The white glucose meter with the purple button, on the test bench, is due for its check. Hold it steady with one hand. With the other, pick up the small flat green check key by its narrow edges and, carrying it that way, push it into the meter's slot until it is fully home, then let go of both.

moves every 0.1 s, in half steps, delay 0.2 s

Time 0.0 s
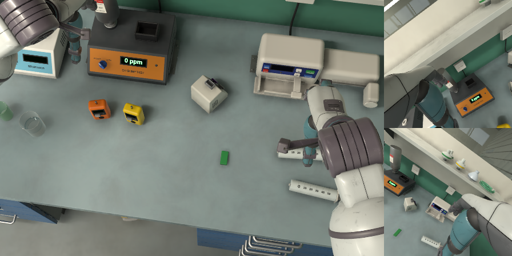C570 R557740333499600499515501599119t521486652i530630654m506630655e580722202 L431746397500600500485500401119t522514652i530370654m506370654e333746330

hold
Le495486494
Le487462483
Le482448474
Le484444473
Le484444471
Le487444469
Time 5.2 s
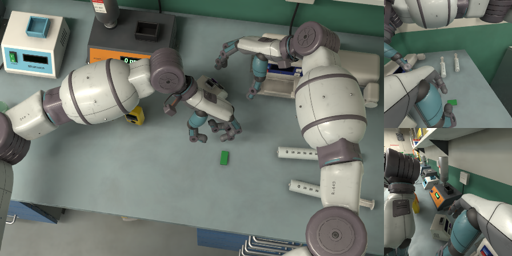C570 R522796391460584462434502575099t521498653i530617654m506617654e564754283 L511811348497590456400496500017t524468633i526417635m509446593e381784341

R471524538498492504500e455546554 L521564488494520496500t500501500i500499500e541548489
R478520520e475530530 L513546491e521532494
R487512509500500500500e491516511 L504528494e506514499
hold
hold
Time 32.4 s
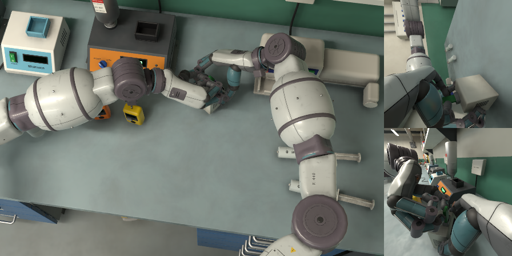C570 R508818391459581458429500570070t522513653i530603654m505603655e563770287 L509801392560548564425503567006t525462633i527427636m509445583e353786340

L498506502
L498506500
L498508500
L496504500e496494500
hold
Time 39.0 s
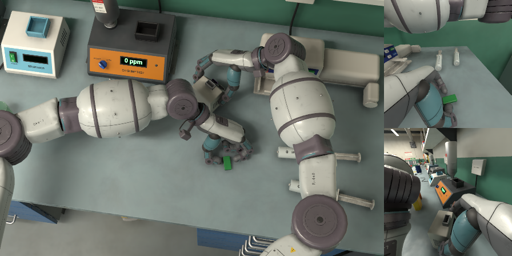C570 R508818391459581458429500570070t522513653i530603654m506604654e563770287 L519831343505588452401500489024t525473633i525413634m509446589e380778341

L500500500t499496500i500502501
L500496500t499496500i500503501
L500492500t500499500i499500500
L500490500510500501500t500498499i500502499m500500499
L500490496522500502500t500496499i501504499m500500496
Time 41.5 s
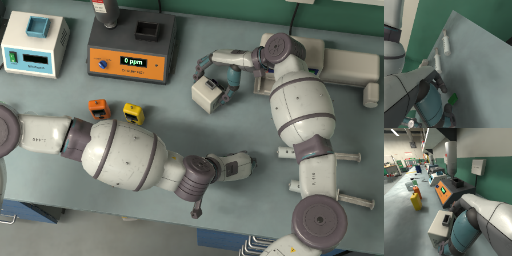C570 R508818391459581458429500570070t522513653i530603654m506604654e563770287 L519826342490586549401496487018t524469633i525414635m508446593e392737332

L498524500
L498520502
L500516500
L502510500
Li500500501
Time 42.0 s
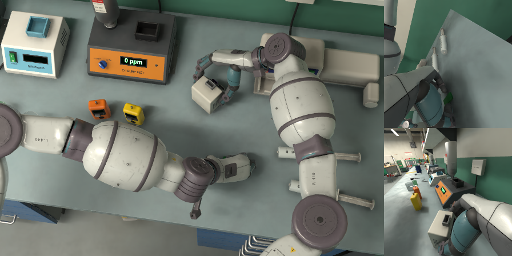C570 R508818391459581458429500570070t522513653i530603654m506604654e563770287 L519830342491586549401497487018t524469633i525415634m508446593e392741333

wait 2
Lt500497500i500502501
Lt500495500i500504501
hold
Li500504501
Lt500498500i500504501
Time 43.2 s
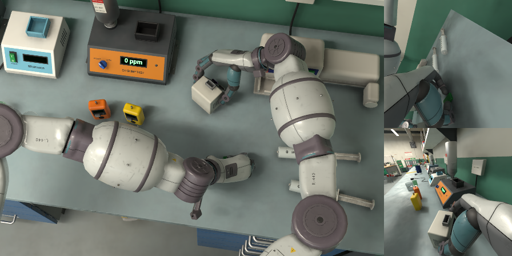C570 R508818391459581458429500570070t522513653i530603654m506604654e563770287 L519830342491587549401497487007t524462633i526422635m508446593e393741333

Lt500497500i500504501
Lt499500500i500499501
Lt500500499i500501500m500500499
Lt501498498i501502499m500500497
L498504500m500501496
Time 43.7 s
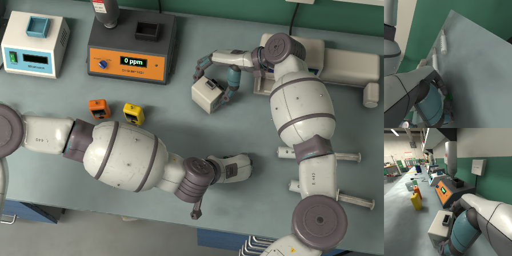C570 R508818391459581458429500570070t522513653i530603654m506604654e563770287 L519830342491587549401497487005t524461633i527424635m508446593e393741333

L498498500i500503500m500500496
L498488500t500497499m501500496e501484494
L500480502t500496499i500504499m501500496
L500474500498496496500t500497499i500503499m500500496
L500474500495488490500t500498500i500502500m500500497
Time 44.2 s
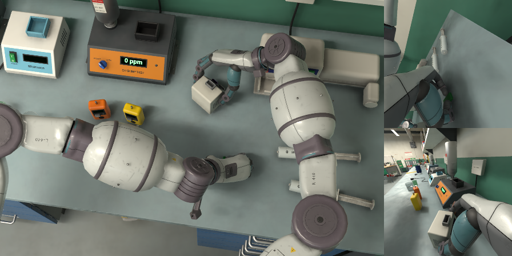C570 R508818391459581458429500570070t522513653i530603654m506604654e563770287 L519828342491586549401496487004t524461633i527425635m509446587e392739332

L498470504494482481500i500502499m500499498
L495466508492476475500t500497499
L495462510490474473500t501496499i501503499e465516511
L495462512490472471500e467514509
L497464514490474471500t501496499i501504499m500500498
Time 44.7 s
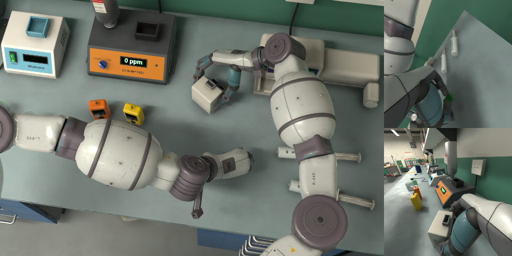C570 R508818391459581458429500570070t522513653i530603654m506604654e563770287 L519821343497590544404509474005t524460633i527426635m509445583e386741334

L495466516490474471500i500503499
L494466520490472473500i500504498
L492466519490472473500t500495498m500499498e473522510
L494468522490472473500i501505498e477520508
L494470524490474471500t500494497m500499498e477524508
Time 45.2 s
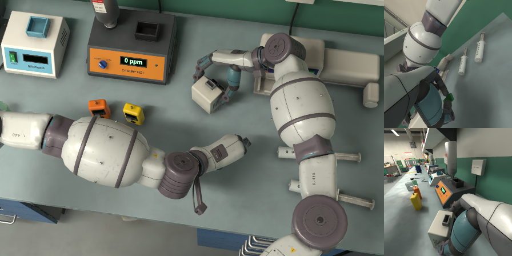C570 R508818391459581458429500570070t522513653i530603654m506604654e563770287 L518812346510593536418529450004t524460634i527426635m509445581e378747337

L492474523490474471500
L492474527490472471500i501505497
L492474527490472473500
L492478527490474473500
L492478529490474473500e485530507
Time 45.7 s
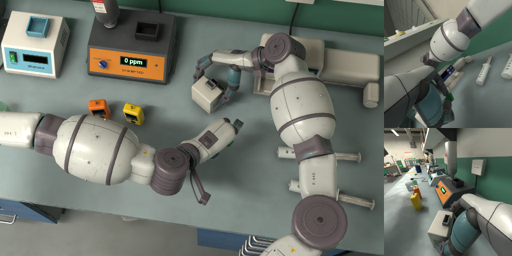C570 R508818391459581458429500570070t522513653i530603654m506604654e563770287 L516804352526591532442541430005t524460634i527426635m509444579e373754339

L491480531490472471500e492526505
L493480532492472471500t501495498i501504498
L491484531490472473500t501494498i501505498
L491484533490472473500
L491488533490472473500t500493497
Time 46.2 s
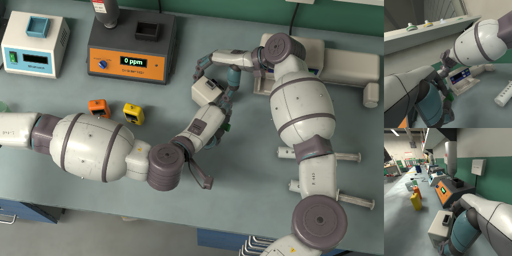C570 R508818391459581458429500570070t522513653i530603654m506604654e563771287 L514798361541585532475545414005t525460634i527426635m509444579e371762341

L491488533492472471500e502532504
L491490535490472471500e506528502
L491490535490474471500
L493494536490474473500t501494498
L491496535492472473500t501494497i501506497
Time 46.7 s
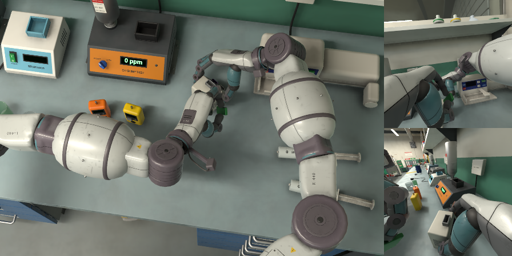C570 R508818391459581458429500570070t522513653i530603654m506604654e563770287 L512794370554576536507539408005t524460634i527426635m509444579e371771342

L493496536490472473500e514532501
Rt500515499i501491499m499496500 L493500536490472473500e512532501
L493500536490472471500t500495497i501505498e518534500
L491504535490472471500t500494497e518538500
L491508535490472473500i501506498e516536499
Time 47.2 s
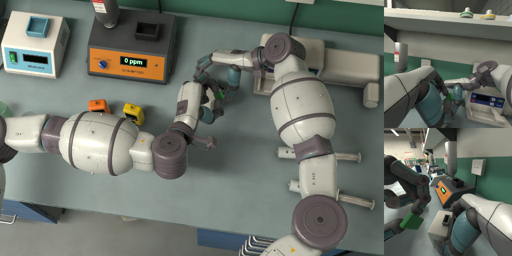C570 R508818391459581458429500570070t522513653i530603654m506604655e563770287 L510793379562565544537526411005t525460634i527426635m509444579e374780342

L493510536490472473500e520538498
L495514534490472473500e524540496
L494514530492474473500e522538496
L494518524494478477500e520536496
L496516522495482484500i500505497e512524497
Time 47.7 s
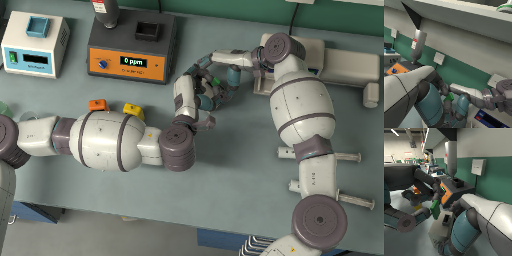C570 R508818391459581458429500570070t522513653i530603654m506604655e563770287 L508795387564555553559508420005t525460634i527426636m509444579e379790341

L498516520497490490500t500496498i500503498
L497512516498494496500t500497499m500501502
L497508508m500501503
Lm500501503
Lt500497498m500500503
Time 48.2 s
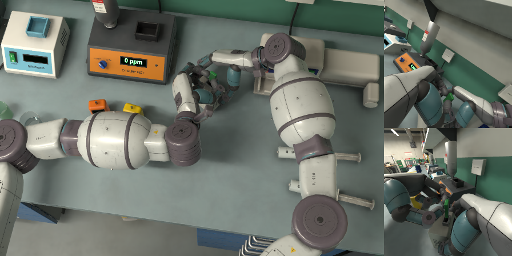C570 R508818391459581458429500570070t521513653i530603654m506604655e563770287 L507798393564550559568498427004t525460634i527426635m509445581e381794341

hold
L498502498500504498500
L494508498502512494500
L490514497503518490500
L490514499503520490500
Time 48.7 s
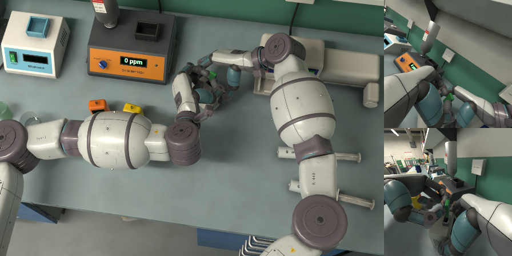C570 R508818391459581458429500570070t522513653i530603654m506604655e563770287 L507799392565549558567498426004t525460634i527426635m509445584e378795341

L492512497501516492500
L496510498
L500506498
hold
hold
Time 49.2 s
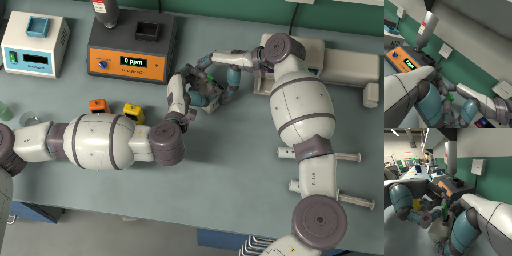C570 R508818391459581458429500570070t521513653i530603654m506604655e563770287 L506801391575544550557495418004t525460634i527426635m509445584e370800340

hold
L500502502e498492502
hold
L500502502
L500502500
L500504500
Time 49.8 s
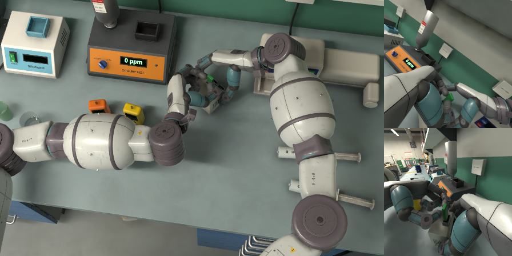C570 R508818391459581458429500570070t521513653i530603654m506604655e563770287 L506802392575544550557496418004t525460634i527426635m509445584e370799341

L500506500
Ri499490500m500495500
hold
hold
Lt499498500i500501500m500500499
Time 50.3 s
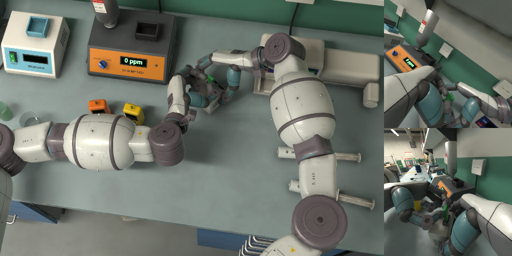C570 R508818391459581458429500570070t521513653i530603654m506604655e563770287 L506803392575544550557495418001t525458632i527429634m509445584e370799340

Lt499498501i500501502m499501509
Lt499497501i500503502
Lt500496501i500504501m500500508
Lt500496500i500505500
Lt500503500i499495500
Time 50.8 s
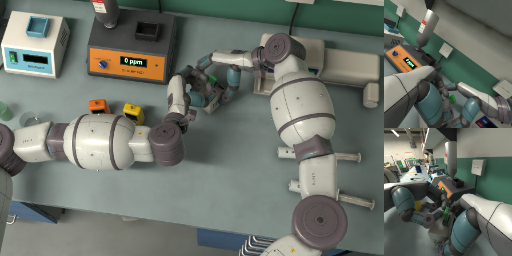C570 R508818391459581458429500570070t521513653i530603655m506604655e564771287 L506803392575544550557495418000t524455633i527431636m508446592e370799340

Lt500508500i499490500
Lt500511500i498487499
Lt500512502i499489500
Lt500510501i499490500
hold
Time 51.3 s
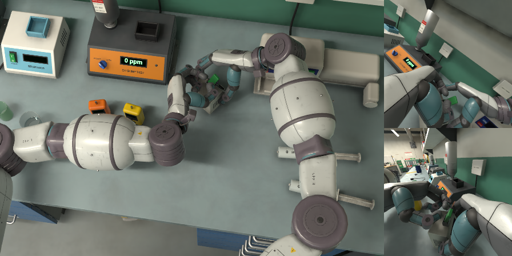C570 R508818391459581458429500570070t521513653i530603655m506604655e564771287 L506803392575544550557495418011t524464634i526420635m509446593e370799340

Lt500503499
Lt500501499
L502500500500494502500
L504500498498480506500
L508498497493470507500
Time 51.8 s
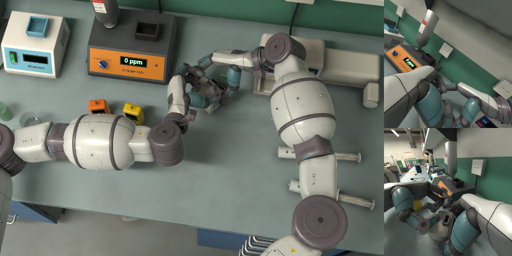C570 R508818391459581458429500570070t521513653i530603655m506604655e564771287 L506803392574544550558496418020t524470633i525413635m509446593e371799340

L514498501493468507500e579482497
L515500507495472508500
L513500511
L509502509498494502500
L503500506
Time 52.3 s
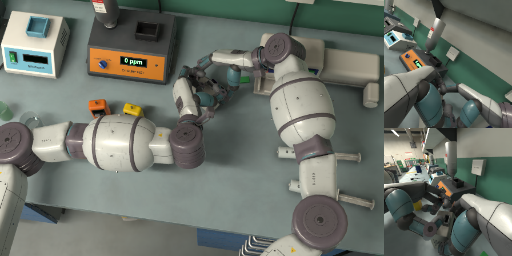C570 R508818391459581458429500570070t521513653i530603655m506604655e563770287 L508803393559550563575496433020t524470633i525413635m509445593e386797340

R498502502
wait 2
R500502500t500509500i500494500m500497500 Lt500499500i500501500
Rt500502500i500499500m500499500 Lt500497499i500503499m500500498
Rt500499500i500501500m500501500 Lt500499500i500501500m499500500
L502500500
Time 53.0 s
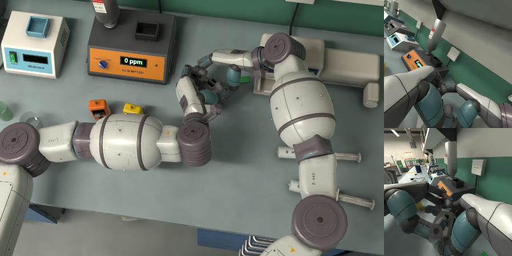C570 R508818391459581458429500570072t521511653i530603655m506604655e563770287 L508803394558551563575496434018t524468633i525415635m509445592e387797340

Rt500499500i500501500m500501500 Lm500500501
Ri500501500m500502500
Rt500496500i500504500m500504500
Rt500493500i500507500m500507500
Rt500491500i500510500m500509500
Rt500491500i500509500m500509499
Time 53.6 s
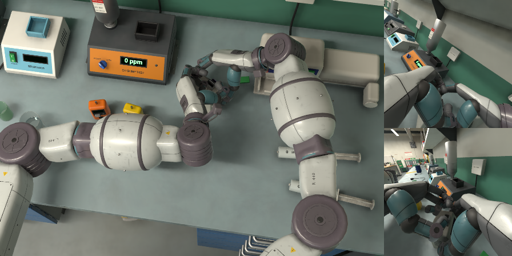C570 R508818391459581458429500570078t521508653i530607655m506608655e563771287 L509803394558551563575496434018t524469633i525415635m508445593e387797340

hold
hold
R502494502 L496494498
R509480509 L491476489
R519462518 L487454483498504504500e488470505
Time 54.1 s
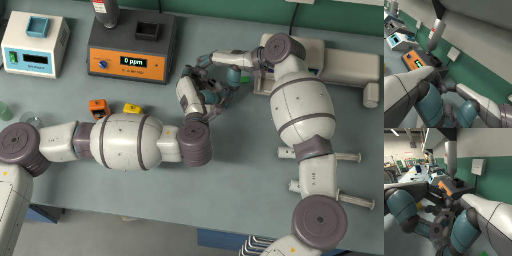C570 R508818391459581458429500570099t521498653i530617655m505618654e563770287 L508803394558551563575496434018t524469633i525415635m508445593e387797340

R528444526 L487438483495514516500e479446508
R538430527 L495432490490522523500e485438507
R552422524 L512438499488526529500e500436504
R567424512e476488522 L531454513488526529500e518440500
R583442491 L548480524488526529500e530452497
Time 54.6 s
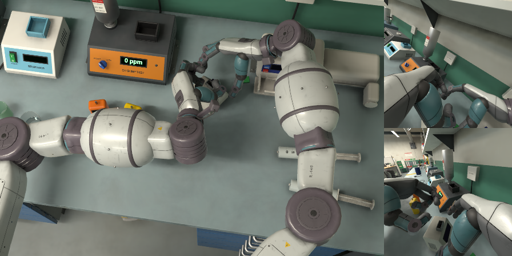C570 R517803397459581458429500570099t521498653i530617655m505618654e557765292 L507789390558562553566501425018t524469633i525415635m508445593e385785341

R595462472 L555504533488526529500e539466493
R600478456 L553524533488526529500e543480492
R597486446 L547536532488526527500e541488491
R593492440 L542546532488526527500e541492491
R591496439 L540550529488526527500
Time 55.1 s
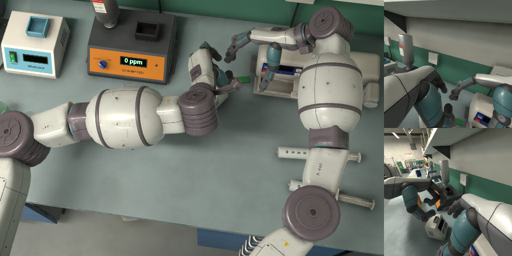C570 R537794391459581458429500570099t521498653i530617655m505618654e561764288 L518790396550580534549506413018t524469633i525415635m508445593e395776339

R591496439 L536554527488526527500e541484487
R587496441 L532558525488526527500e537466485
R575494446 L526558522490526527500e540454483
R560496455 L522562520490526527500e548478484
R545494466 L520564520490526527500e554500482
